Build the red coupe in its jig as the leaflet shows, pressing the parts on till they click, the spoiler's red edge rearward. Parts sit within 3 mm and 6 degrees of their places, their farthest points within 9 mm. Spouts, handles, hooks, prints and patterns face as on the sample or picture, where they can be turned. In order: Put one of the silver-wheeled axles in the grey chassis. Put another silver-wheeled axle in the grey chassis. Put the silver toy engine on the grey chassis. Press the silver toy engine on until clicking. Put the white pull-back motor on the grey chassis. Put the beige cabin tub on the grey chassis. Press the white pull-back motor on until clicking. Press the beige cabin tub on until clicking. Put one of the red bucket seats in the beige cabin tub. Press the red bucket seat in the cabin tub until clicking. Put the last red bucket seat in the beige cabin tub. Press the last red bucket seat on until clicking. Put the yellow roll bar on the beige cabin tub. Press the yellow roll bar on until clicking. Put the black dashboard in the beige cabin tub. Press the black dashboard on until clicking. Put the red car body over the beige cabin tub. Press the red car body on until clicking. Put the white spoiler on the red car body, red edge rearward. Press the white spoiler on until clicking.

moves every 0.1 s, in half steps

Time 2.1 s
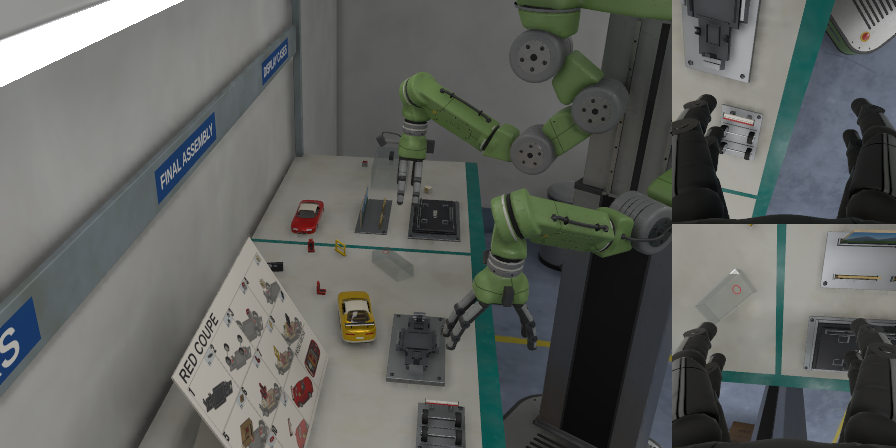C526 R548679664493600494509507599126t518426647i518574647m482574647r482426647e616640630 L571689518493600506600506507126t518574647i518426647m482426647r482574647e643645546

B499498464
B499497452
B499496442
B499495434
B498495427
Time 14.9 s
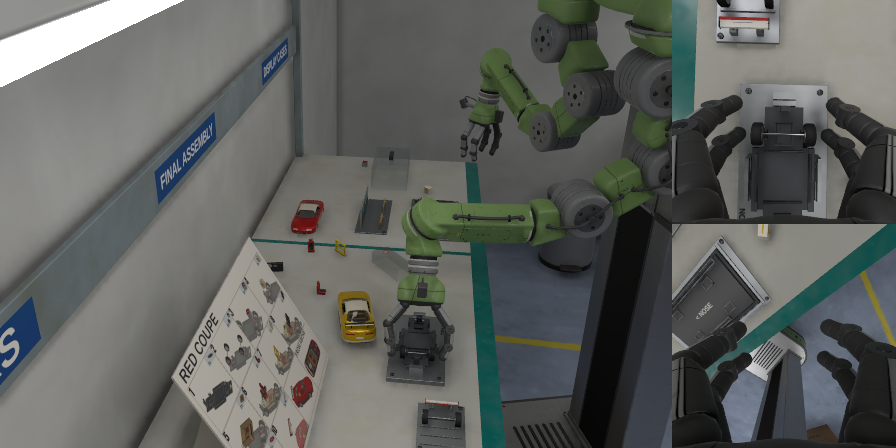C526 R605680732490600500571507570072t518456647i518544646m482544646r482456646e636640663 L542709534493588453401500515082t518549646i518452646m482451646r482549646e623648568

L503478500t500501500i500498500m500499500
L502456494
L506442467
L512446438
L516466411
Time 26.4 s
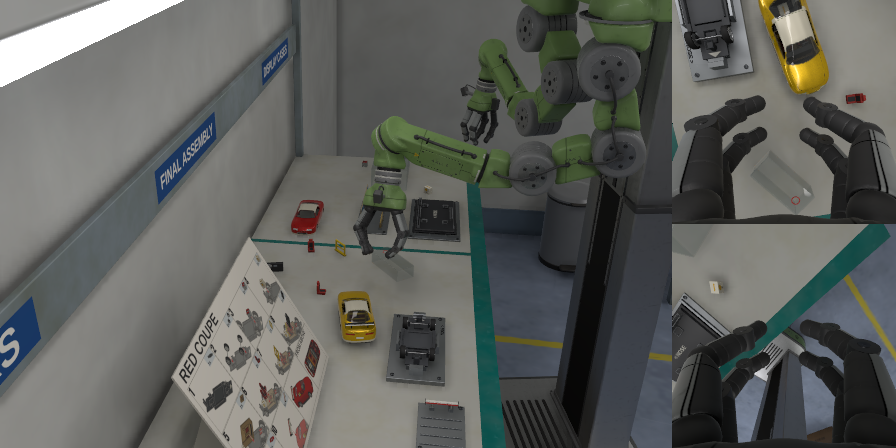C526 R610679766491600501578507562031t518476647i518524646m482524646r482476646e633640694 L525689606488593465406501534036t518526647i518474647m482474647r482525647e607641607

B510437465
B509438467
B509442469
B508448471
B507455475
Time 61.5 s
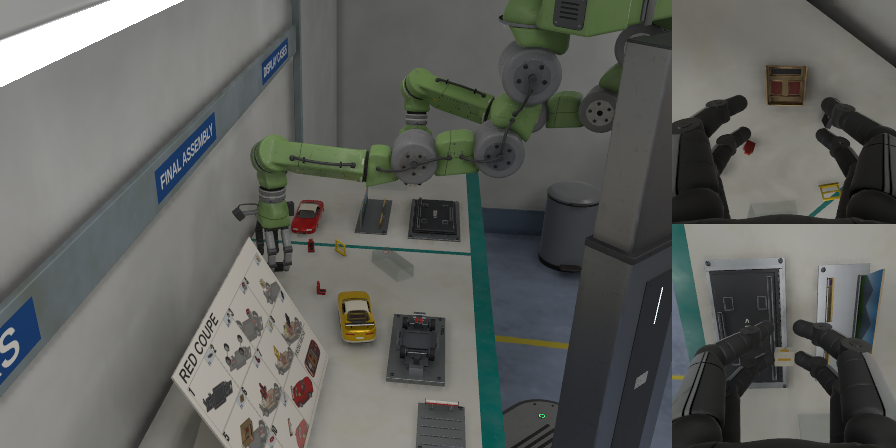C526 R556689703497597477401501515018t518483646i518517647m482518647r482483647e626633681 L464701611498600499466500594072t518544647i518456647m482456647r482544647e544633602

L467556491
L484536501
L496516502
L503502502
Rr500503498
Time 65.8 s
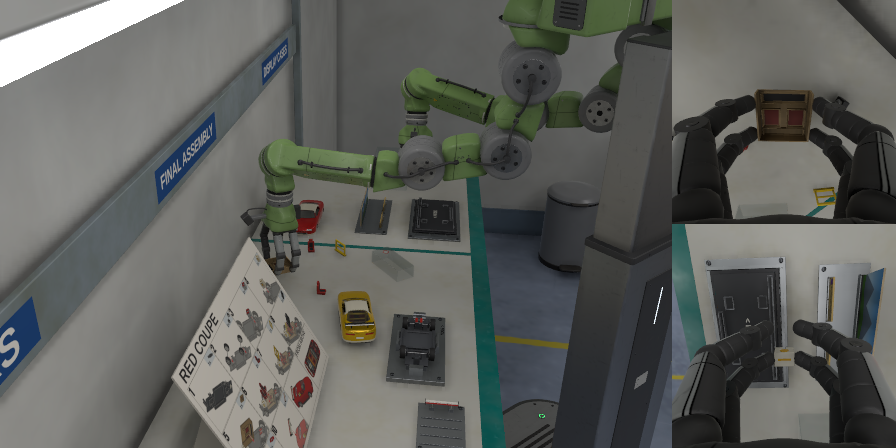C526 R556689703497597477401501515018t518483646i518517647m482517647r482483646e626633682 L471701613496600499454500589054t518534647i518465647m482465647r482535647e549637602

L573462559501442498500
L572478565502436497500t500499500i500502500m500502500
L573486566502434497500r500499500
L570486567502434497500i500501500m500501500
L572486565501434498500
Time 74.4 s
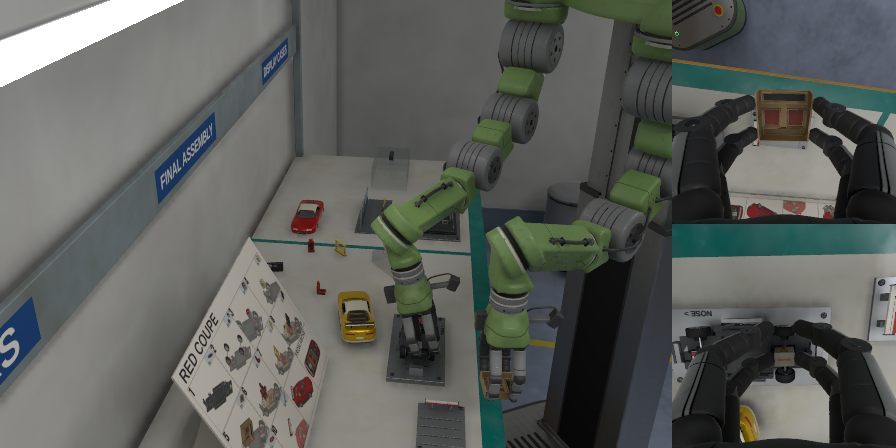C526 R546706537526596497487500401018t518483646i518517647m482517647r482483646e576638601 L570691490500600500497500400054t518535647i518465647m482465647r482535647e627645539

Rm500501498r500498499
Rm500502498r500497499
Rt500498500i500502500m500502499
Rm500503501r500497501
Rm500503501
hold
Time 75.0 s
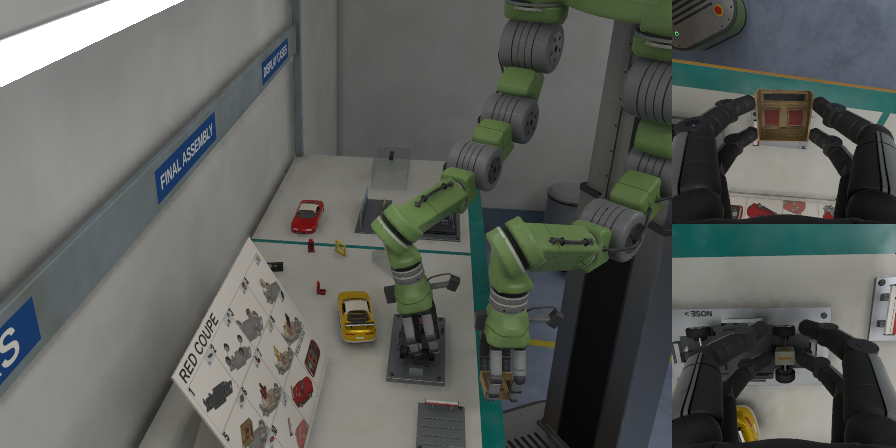C526 R546706537526596497487500401029t518478647i518522647m482521646r482478646e576638601 L570691490500600500497500400054t518535647i518465647m482465647r482535647e627645539

hold
R502488501
R500480503499502502500
R500484503
hold
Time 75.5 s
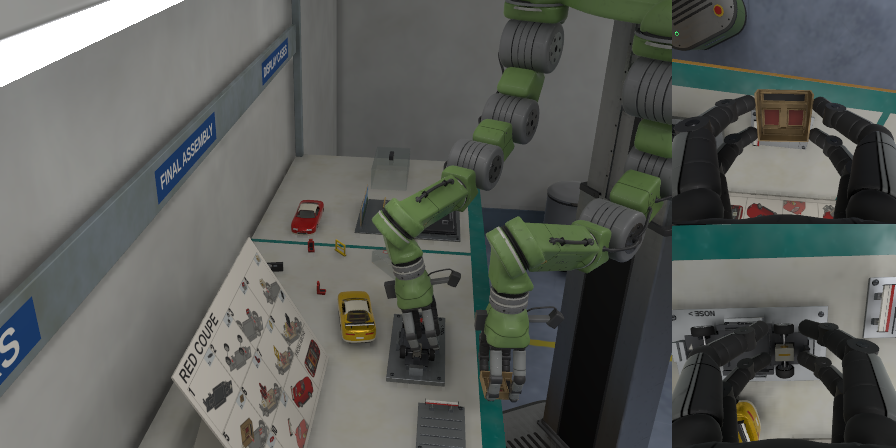C526 R546703537525597496486500401029t518478647i518522647m482522646r482478646e576638601 L570691490500600500497500400054t518535647i518465647m482465647r482535647e627645539

hold
Rt500503500i500497500m500498500r500502500
Rt500505500i500495500m500496500r500504500
Ri500495500r500504500
Rt500505500i500495500m500496500r500504500
Rt500505500i500495500m500496500r500504500
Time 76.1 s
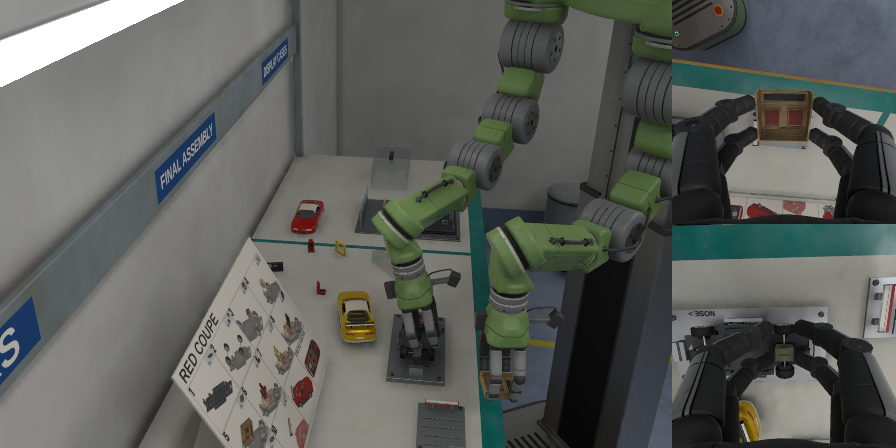C526 R546703537525597496486500401017t518484647i518517647m482517646r482482646e576638601 L570691489500600500497500400054t518535647i518465647m482465647r482535647e627645539

Rt500505500i500495500r500504500
R500500503t500505500i500495500m500496500r500504500
Rt500505500i500495500m500496500r500504500
R502500501t500505500i500495500r500504500
R502500501t500505500i500495500m500496500r500505500
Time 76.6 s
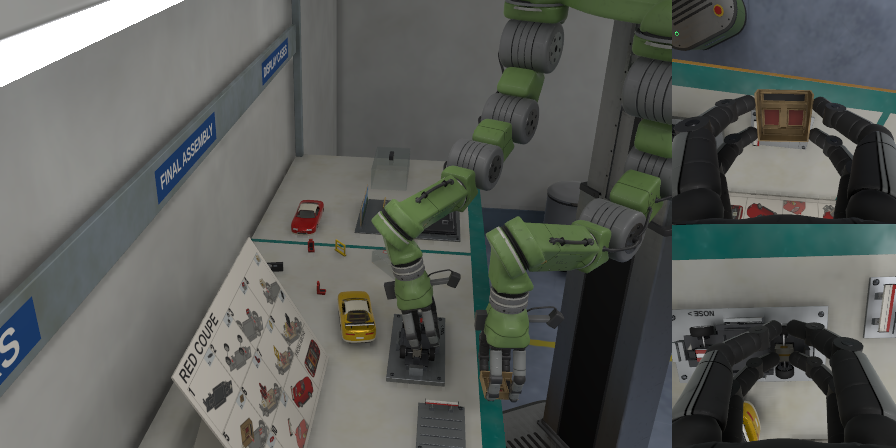C526 R546704537525597496486500401002t518492647i518510647m482512646r482488646e576637601 L570691490500600500497500400054t518535647i518465647m482465647r482535647e627645539

R502504504t500505500i500495500m500496500r500505500
R502508504i500495500r500499500
R502514504m500496501
R502522504m500497501
R504530505m500497501
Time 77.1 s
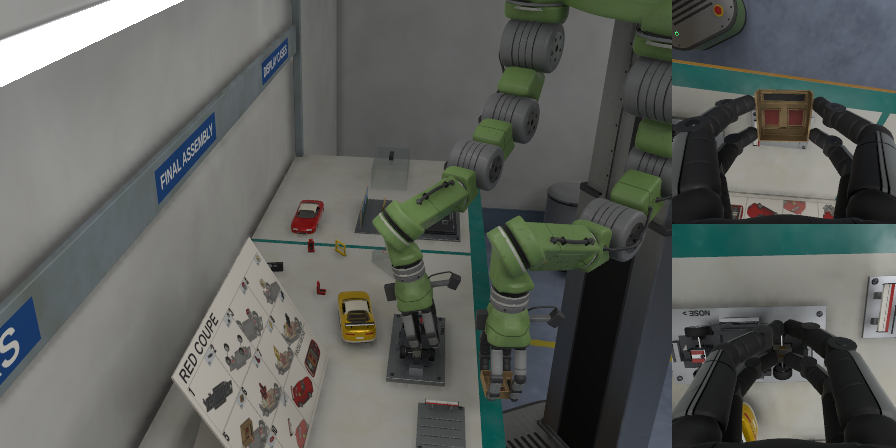C526 R546704536524597495486499401000t518494647i518507648m482506645r482485647e576638601 L571691490500600500497500400054t518535647i518465647m482465647r482535647e627645539

R504536508m500498502
R503538510t500504498i500493497m500499500r500506499
R504534512t500505498i500492497m500499500r500508499
R504520512502500494500
R502504511r500508499
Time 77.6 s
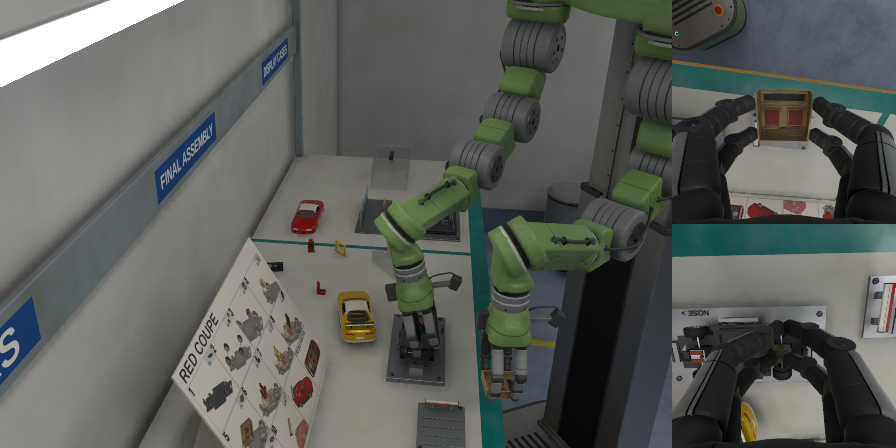C526 R546704536524597496486499401000t518494647i518506648m482506645r482485646e576638600 L571691490500600500497500400054t518535647i518465647m482465647r482535647e627645539

R503500510i500493497
hold
Rt500504498r500505498
Ri500494497
hold
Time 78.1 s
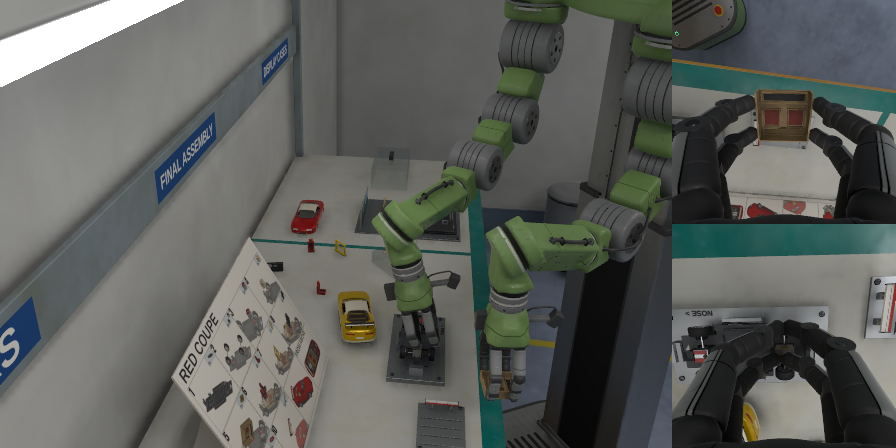C526 R546704537525597496486500401000t518494647i518506647m482504645r482488646e576638601 L570691490500600500497500400054t518535647i518465647m482465647r482535647e627645539

Rt500500499i500498498m500502501r500502499
R502498501t500494499i500505499m500507501r500499500
R502486501t500490500i500509500m500510502r500497501
R502474501i500509500m500511502
R502478504t500495500
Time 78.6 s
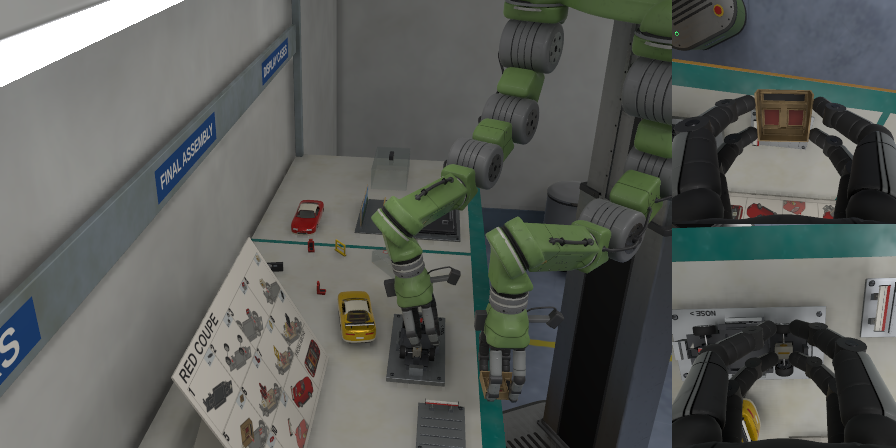C526 R546701536526597496486500401014t518485647i518514647m482514646r482486647e576637601 L570691489500600500497500400054t518535647i518465647m482465647r482535647e627645539

Rm500503501r500499500
Ri500501500
hold
R500494503t500497500i500503500m500503500r500497500 L499498504500498500500
R496476509502504501500t500495500i500505500m500506500r500494500 L494500515500490500500
R491458520503512502500i500505500 L488502531500480500500
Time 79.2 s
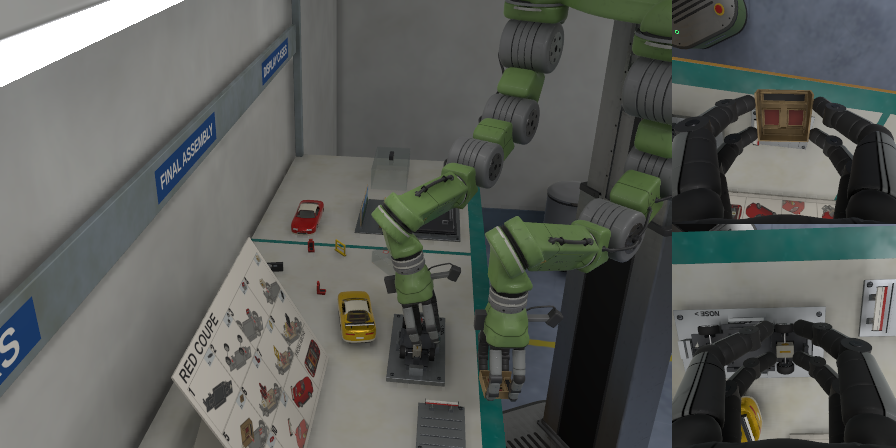C526 R546699537526597496485500401020t518482646i518518647m482518647r482483647e576636602 L570691490500600500500500400054t518535647i518465647m482465647r482535647e627645540

R478456548507530505500e504504532 L481504555500466500500
R466470576511546508500 L473504574502452501500
R459484593512558511500 L465506585502442501500
R454492597512562511500 L461508590503438500500
R454496597512562511500 L460508592503438500500
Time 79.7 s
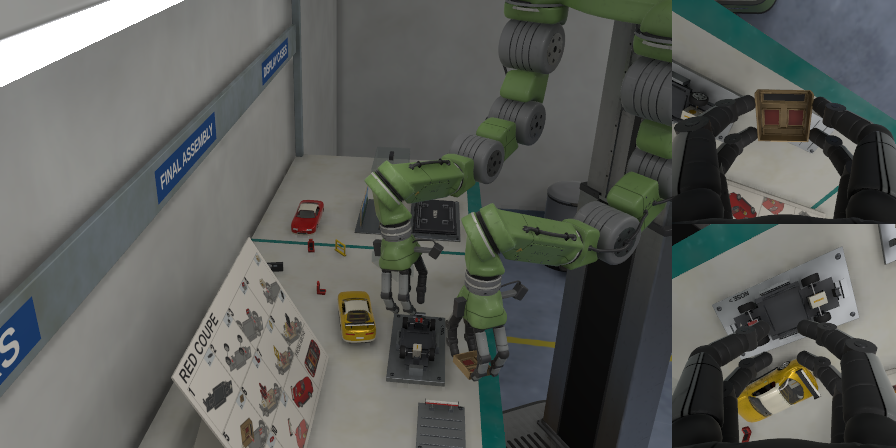C526 R537692555517599495447505415026t518479646i518521647m482521647r482479647e579639614 L562693508500600501541500409054t518535647i518465647m482465647r482535647e627650545

R453496594510562510500 L463508591503436500500
R454496593508562510500 L463508591503436500500
R454496593506562512500e511516547 L461508590503436500500e490508510
R456494594506562512500 L461508590503436500500
R455496595505562511500 L463508591503436500500
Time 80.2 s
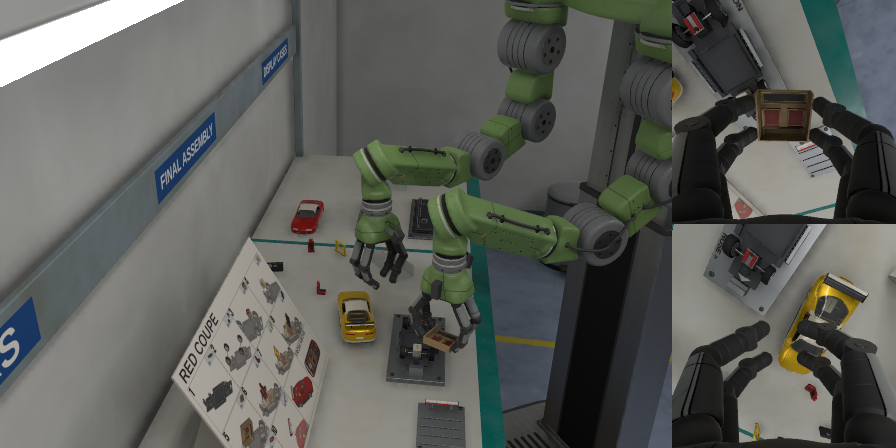C526 R524691578505600495410502456026t518479646i518521647m482521647r482479647e582642627 L552695531500600502583501445054t518535647i518465647m482465647r482535647e623653550

R454496593502562511500 L464514590503438500500
R454496593499562512500 L465522581502442501500
R454494593499562512500 L475532560502458501500
R456494594499562512500 L485536536502474501500
R457494592496562512500e506514529 L495526514502488501500e498508503
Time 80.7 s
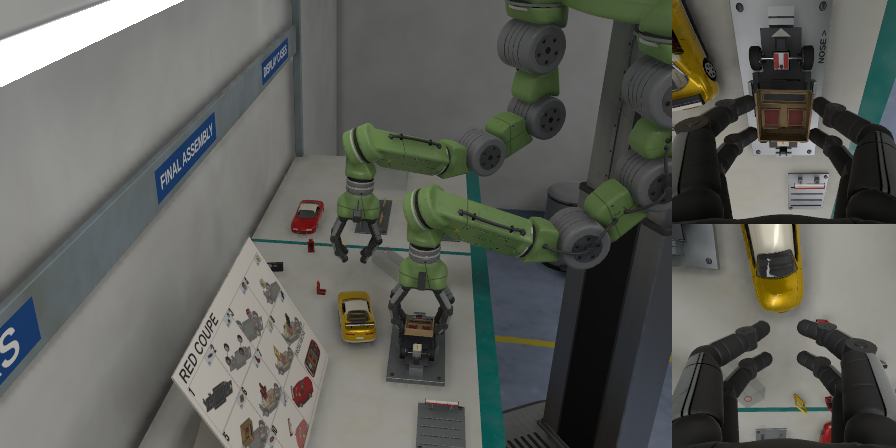C526 R513691600494600495400494505026t518479646i518521647m482521647r482479647e585643637 L544701548500600503598500482054t518535647i518465647m482465647r482535647e619658554

R455496591494562513500e503510517 Le497508500
R457496589492562511500e502510526 Le498504499
R460496584492558511500
R469494569493546510500
R477496550495532507500
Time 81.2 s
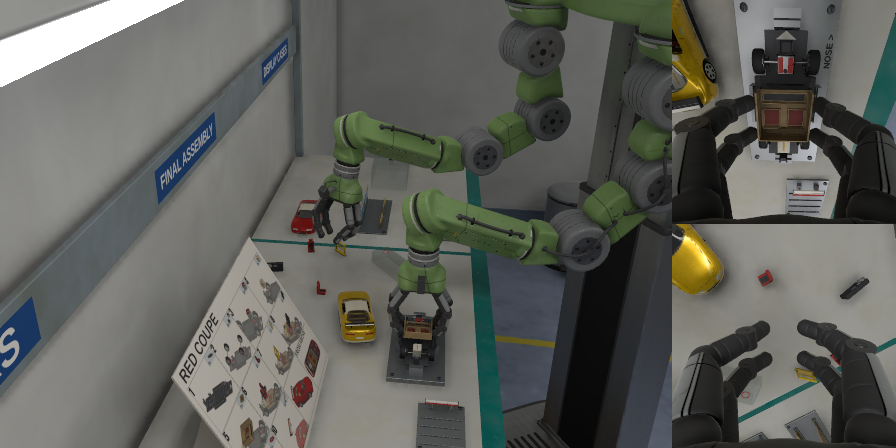C526 R501690623482598495418488556026t518479646i518521647m482521647r482479647e586646643 L543703549499600503599501485054t518535647i518465647m482465647r482535647e619658554

R485496531497520505500
R492498519498514503500
R497498508
hold
R503498500502500501500
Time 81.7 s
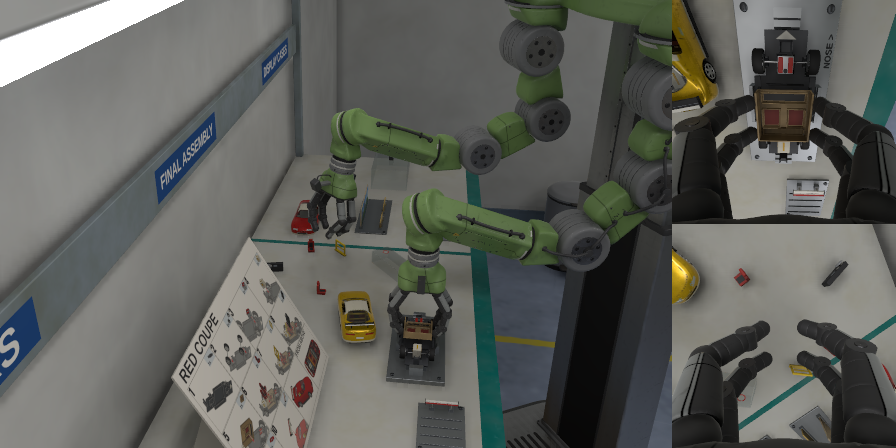C526 R497689629479598495427487567026t518479646i518521647m482521647r482479647e585645644 L543703549500600503599501485054t518535647i518465647m482465647r482535647e619658554

hold
hold
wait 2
L504498498
hold
R504498498 L504500498
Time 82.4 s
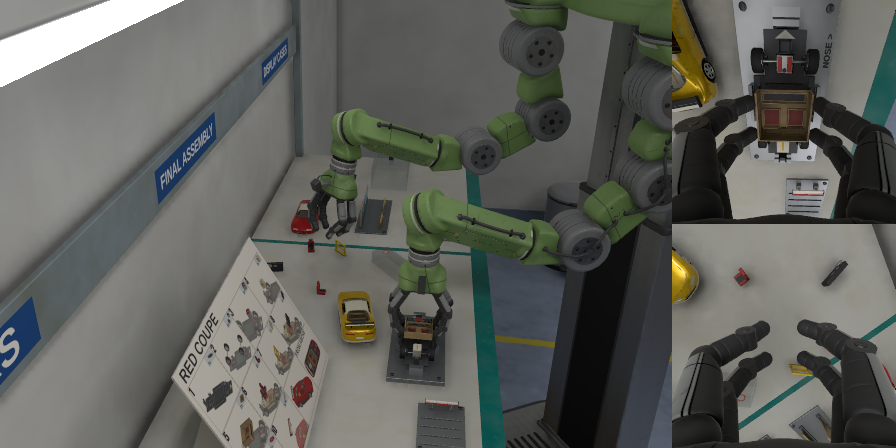C526 R498689629478598496427487567026t518479646i518521647m482521647r482479647e585646644 L544703549500600503599501485054t518535647i518465647m482465647r482535647e619658554

hold
hold
hold
L500508500
L500518500501500498500
L503524500
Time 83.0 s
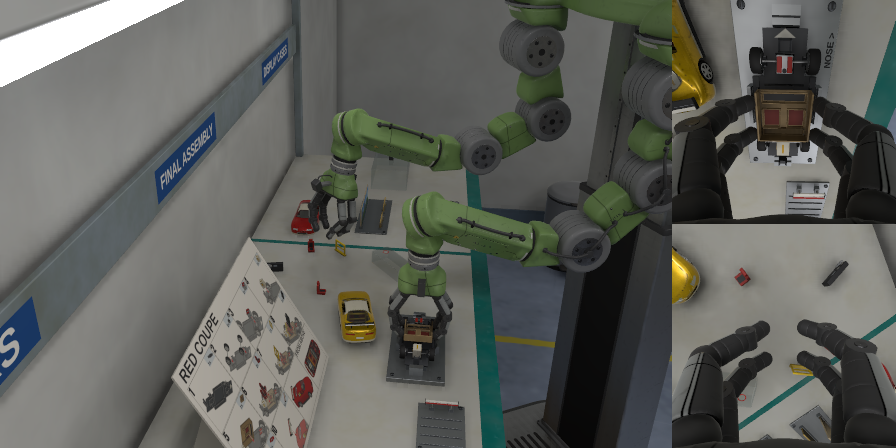C526 R498689629478598496427487567026t518479646i518521647m482521647r482479647e586646644 L544705549500600504599501485054t518535647i518465647m482465647r482535647e619659554

L503520500
L503512500
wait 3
Lt500499500m500501500r500499500
Lt500499500i500501500m500501500r500499500
Lt500501500i500499500m500499500r500501500
Lt500502500i500498500m500498500r500502500
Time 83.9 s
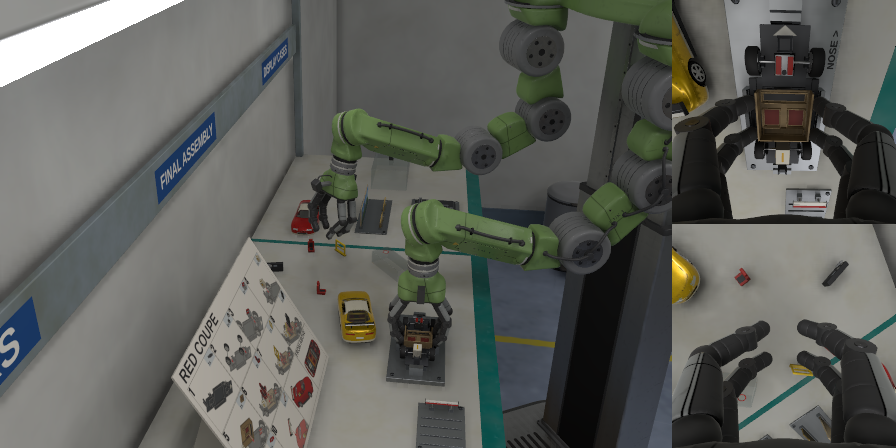C526 R498689629478598496427487567026t518479646i518521647m482521647r482479647e586646644 L544708549500600504599500485055t518535647i518464647m482464647r482535647e619660554

Lt500503500i500497500m500497500r500503500
Lt500504500i500496500m500496500r500504500
Lt500507500i500493500m500493500r500507500
Li500495500m500495500
Lr500504500
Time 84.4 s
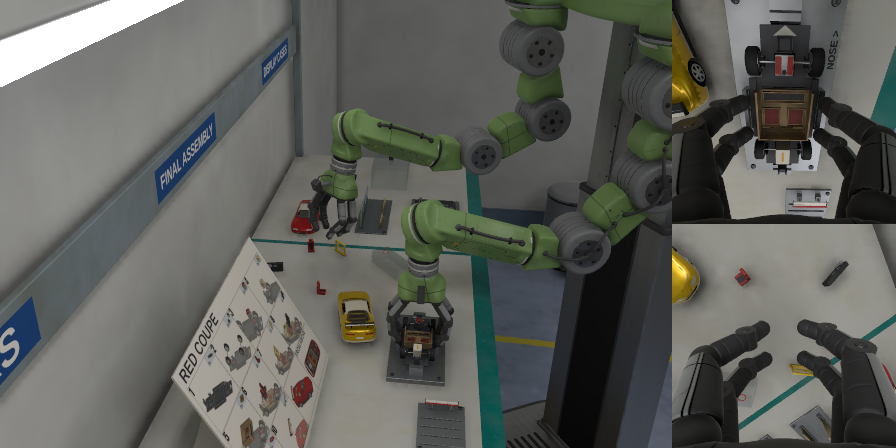C526 R498689629478598496427487567026t518479646i518521647m482521647r482479647e586646644 L544708549500600504599500485066t518541647i518459647m482459647r482540647e619660554

hold
hold
hold
L500486503508500499500t500495500i500505500m500505500r500495500
L501476506520500497500
L501476508533498494500
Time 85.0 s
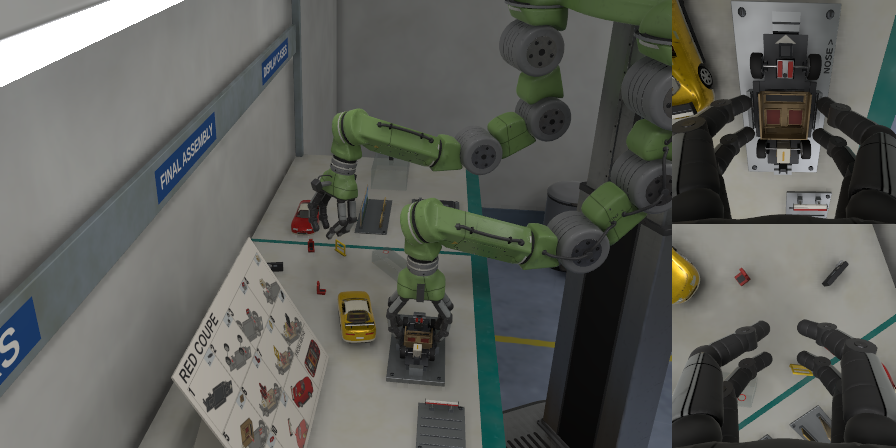C526 R498689629478598496427487567026t518479646i518521647m482521647r482479647e586646644 L544705550502599513599500485062t518539647i518461647m482461647r482539647e618659553

L504484508541498494500t500495500i500505500m500505500r500495500
L503488507541500494500t500495500i500505500m500505500r500495500
L503492507532500496500t500495500i500505500m500505500r500495500
L502494504518500498500t500494500i500505500m500505500r500495500
Lt500494500i500505500m500505500r500495500
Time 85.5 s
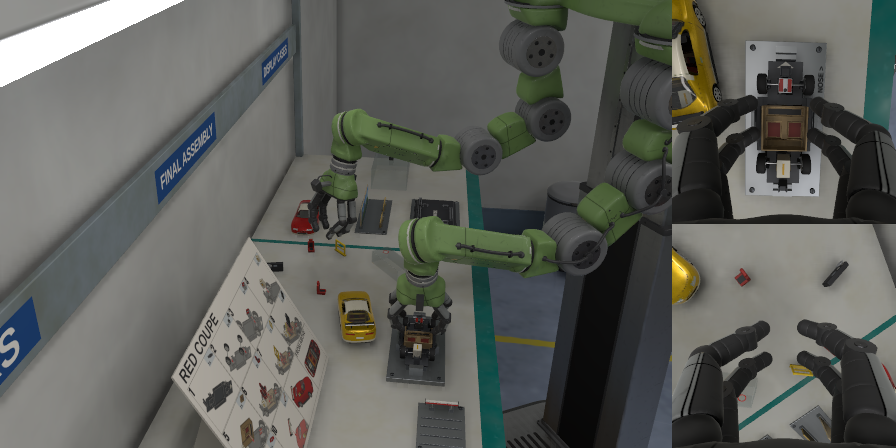C526 R498689628478598496427487567026t518479646i518521647m482521647r482479647e586646644 L544703552505592538599500486049t518532647i518467647m482467647r482533647e615657548

Lt500494500i500506500m500505500r500495500
Lt500494500i500506500m500506500r500494500
Lt500494500i500506500m500506500r500494500
Lt500494500i500506500m500506500r500494500
Lt500494500i500506500m500506500r500494500
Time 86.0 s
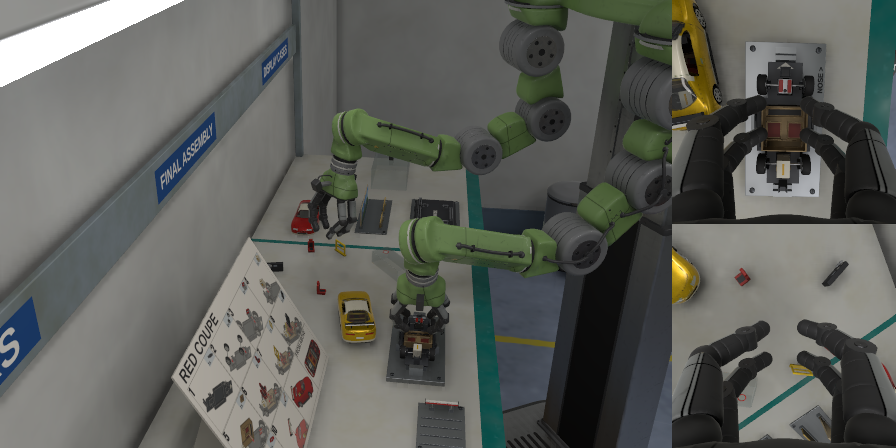C526 R498689629478598496427487567026t518479646i518521647m482521647r482479647e586646644 L544703552505592538599500486031t518522647i518476647m482476647r482525647e615657548

Lt500494500i500506500m500506500r500494500
Lt500494500i500506500m500506500r500494500
Lt500494500i500506500m500506500r500494500
Lt500494500i500506500m500506500r500494500
L503504500501500498500t500494500i500506500m500506500r500494500
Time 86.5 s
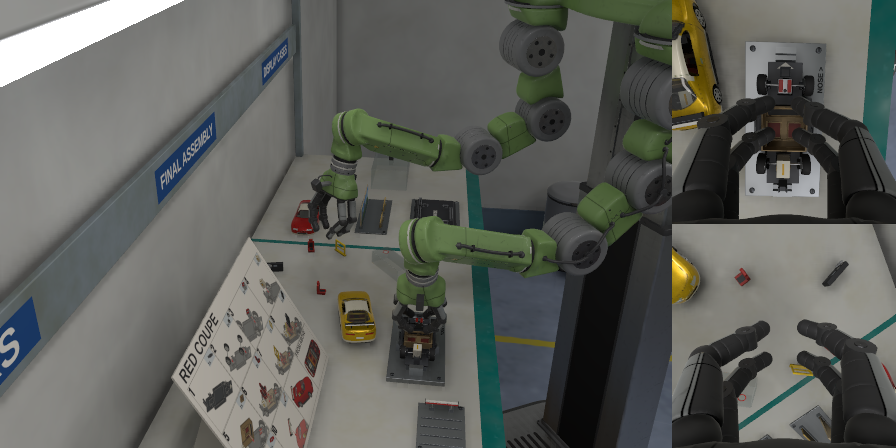C526 R498689629478598496427487567026t518479646i518521647m482521647r482479647e586646644 L544703552505592538599500486013t518513647i518484647m482484647r482516647e615657548

L503510500t500494500i500506500m500506500r500494500
L503514500t500494500i500506500m500506500r500494500
L503514500t500494500i500506500m500506500r500494500
L503512500i500506499m500506499r500494499
L503512500t500497499i500506499m500506499r500494499
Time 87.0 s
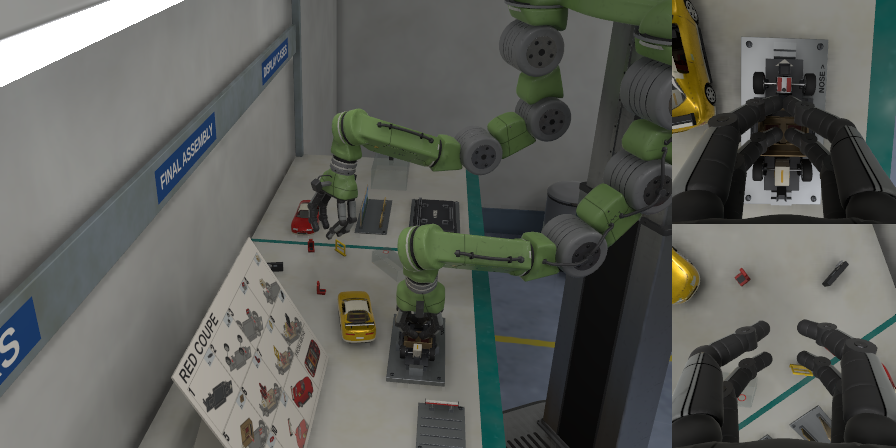C526 R498689629478598496427487567026t518479646i518521647m482521647r482479647e586646644 L544707552506592538599499486000t518505647i518492647m482492647r482508647e615658548

L503514500t500488494i500517492m500516492r500484492
L502516501t500482490i500525486m500523487r500477487
L503524500t500489495i500514493m500513494r500487494
L503532500t500497499i500505498m500504499r500495499
R498502499 L506536499i500504498m500504499
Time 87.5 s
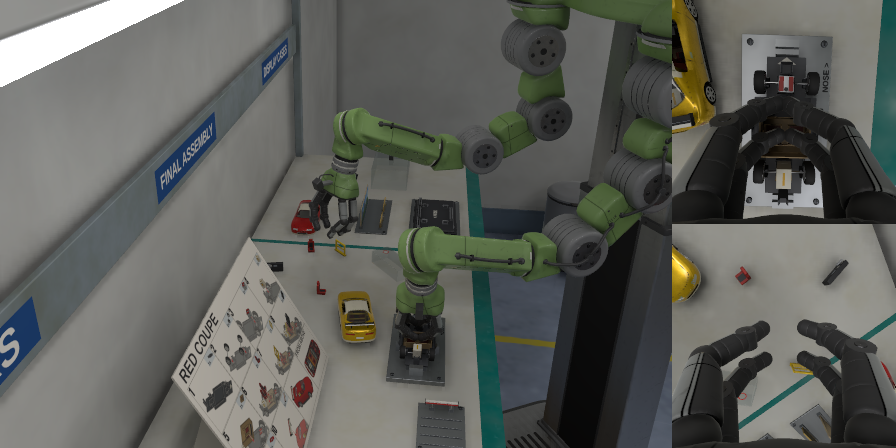C526 R498689629478597496427487567026t518479646i518521647m482521647r482479647e585646644 L544708552505592538599501486000t518504647i518493647m482495646r482508646e614658548

R497502498 L506536499t500497498i500504498r500494499
L506526499t500497498
L506508499
L506500499
L506498499i500504498
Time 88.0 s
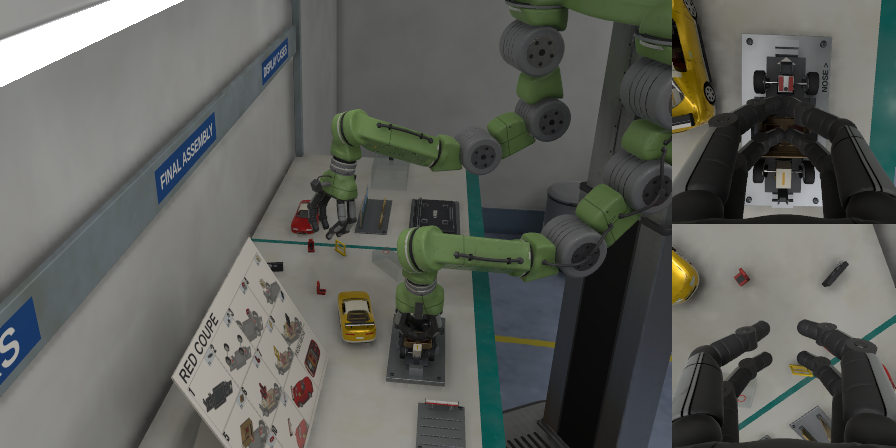C526 R498690629478598496427487567026t518479646i518521647m482521647r482479647e585646644 L544708552506592538599500486000t518505647i518492647m482494646r482508646e614658548

Lt500497498
hold
Lm500504498
Lt500499499i500503498m500503498r500496498
Lt500504499i500498499m500498499r500501499
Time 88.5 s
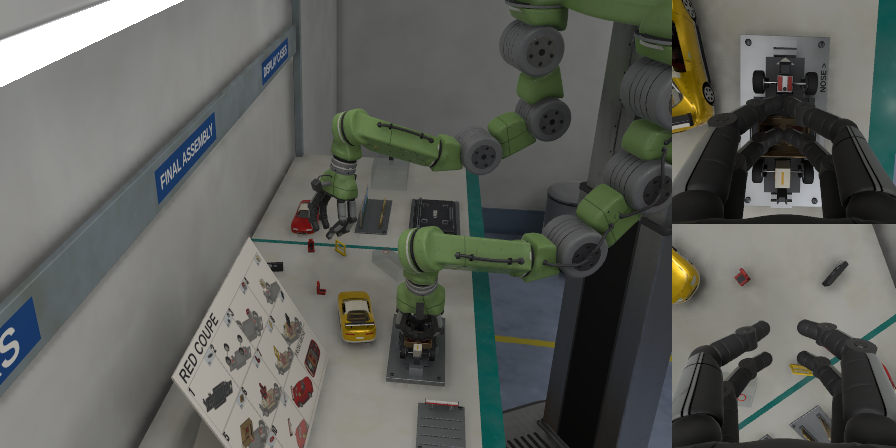C526 R498689629478598496427487567026t518479646i518521647m482521647r482479647e585646644 L544708552506592538599500486000t518506646i518492646m482493646r482507646e615658548

L502492501t500510500i500492500m500493500r500507500
L502478501t500511501i500491501m500492501r500508501
L502474501t500508501r500507501
L501484498
Lt500501500i500499500
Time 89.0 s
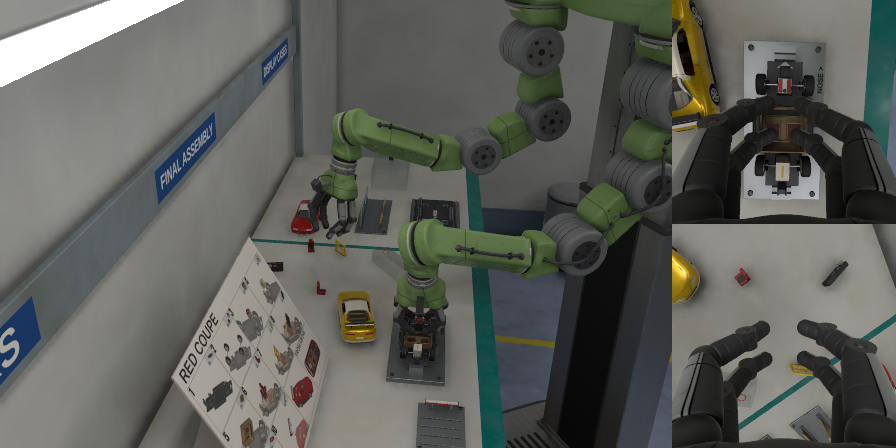C526 R498689629478598496427487567026t518479646i518521647m482521647r482479647e585646644 L544704552506592538599500486017t518517646i518484647m482486647r482515647e614657548

Lt500499500m500499500
hold
R497502508499506502500 L502488497t500505500i500494500m500493500r500507500
R491506523496516502500 L504466491t500511500i500489500m500488500r500512500
R481510545492528504500 L508454471t500516500i500484500m500483500r500517500
R471516565490540508500 L513458440t500517500i500482500m500481500r500519500
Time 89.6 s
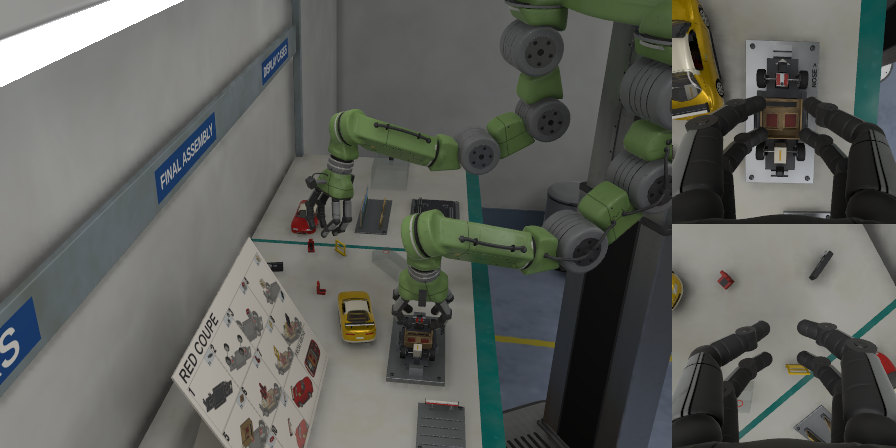C526 R494691635476597495437488577026t518479646i518521647m482521647r482479647e585646646 L545698548505592538599500486041t518529647i518472647m482473647r482528647e614655547

R463520577488550511500 L518466415t500518500i500481500m500481500r500519500
R458522583485556511500 L521476400t500514500i500485500m500484500r500516500
R458526583482556512500 L522482396t500509500i500490500
R462534581482552512500 L520486395
R470540567486542510500 L522484396
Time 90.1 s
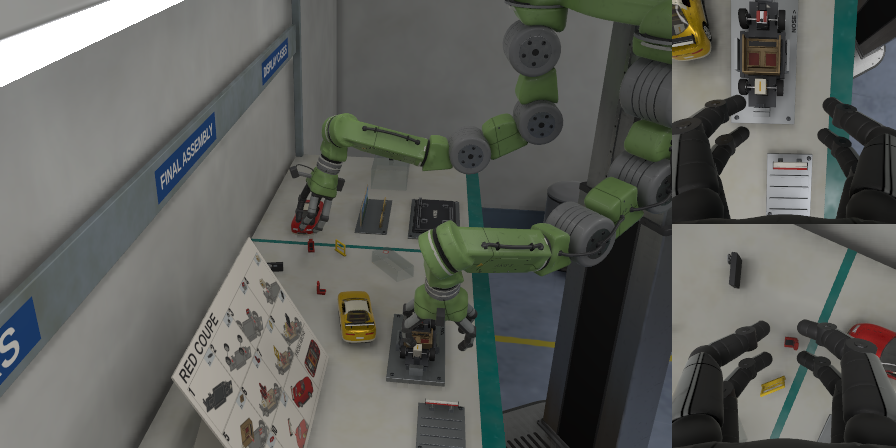C526 R484699655466594495479498598026t518479646i518521647m482521647r482479647e582648651 L550692522506592539599500486075t518546647i518455647m482454647r482546647e613647538

R480542542493526507500 L522484396
R492534519497514505500 L522484403
R498516506 L519486413
L516488433
L511492454
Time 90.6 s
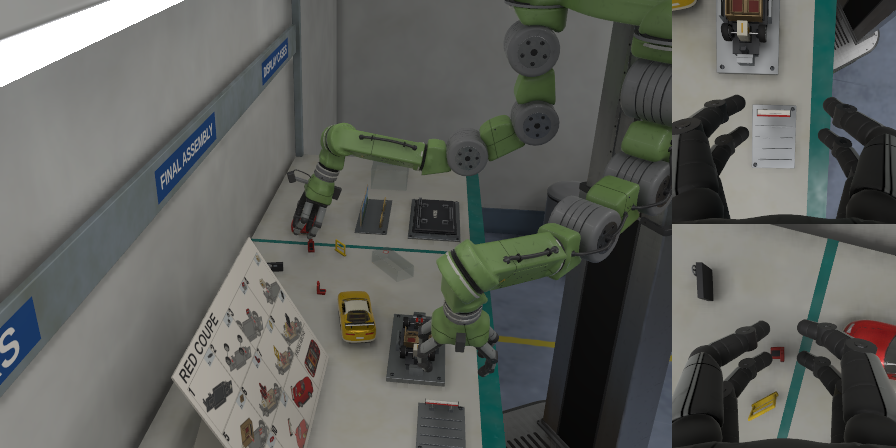C526 R482704659463593496488500599026t518479646i518521647m482521647r482479647e581650653 L554689501506592539599500486076t518546647i518454647m482454647r482546647e610638526

L507496476
hold
hold
hold
L502498501500500500500
R503500500
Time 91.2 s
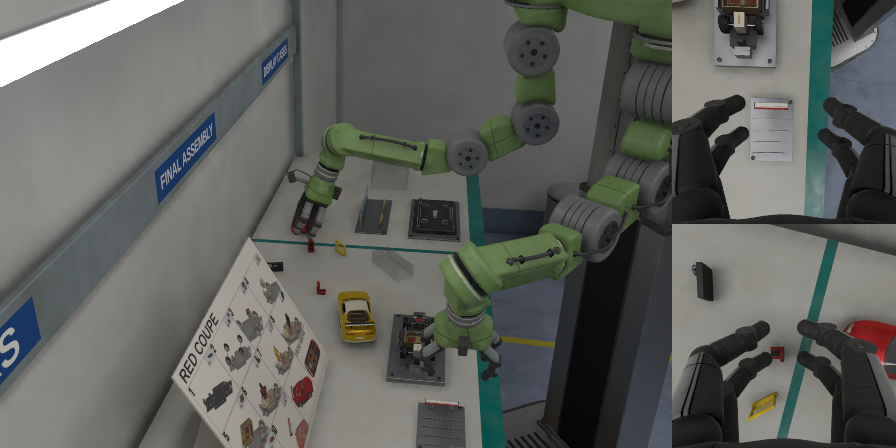C526 R482704659463593496488500599026t518479646i518521647m482521647r482479647e582650653 L554689499506592538599500486076t518546647i518454647m482454647r482546647e610637524

R507514497
R510528497
R508534499
R503530500
R503520500
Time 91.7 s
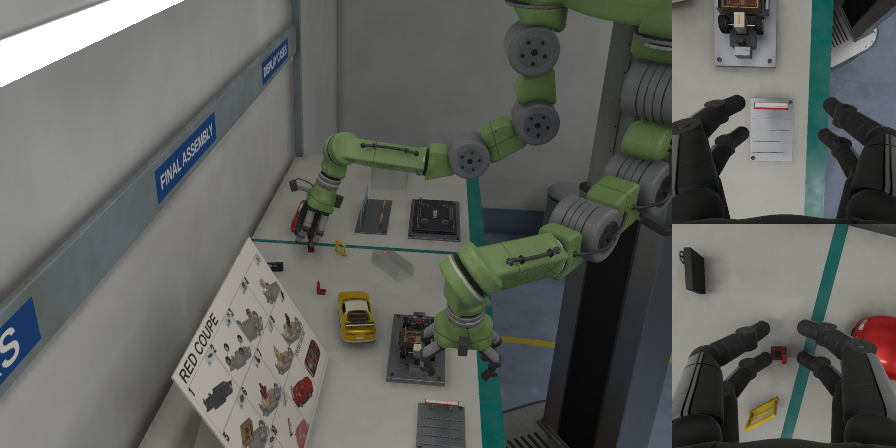C526 R483710659463593496488500599026t518479646i518521647m482521647r482479647e583651652 L554689499506592539599500486076t518546647i518454647m482454647r482546647e609637524

hold
R503500500
hold
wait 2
Rt500504501i500495500m500494500r500505500
hold
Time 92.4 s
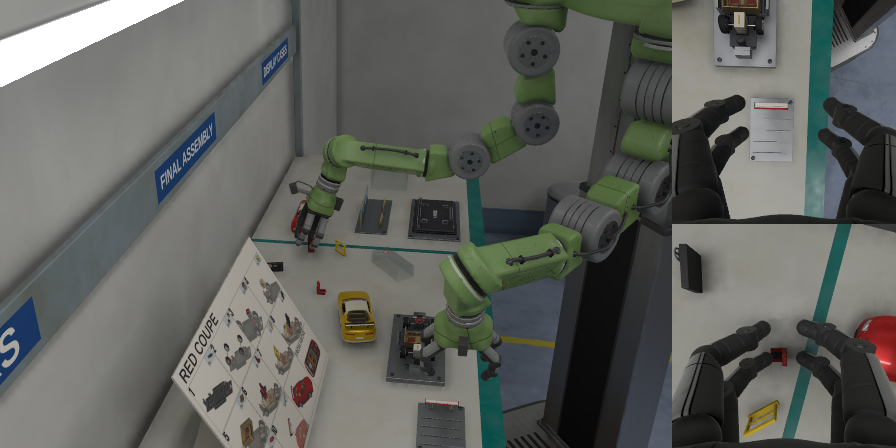C526 R483711658463593496488500599022t518481647i518519647m482519647r482481647e583652652 L554689499506592539599500486076t518546647i518454647m482454647r482546647e609637524

Rt500505500i500495500m500494500r500505500
Rt500506500i500495500m500494500r500505500
Rt500506500i500495500m500494500r500505500
Rt500506500i500495500m500494500r500505500
Rt500506500i500494500m500494500r500506500
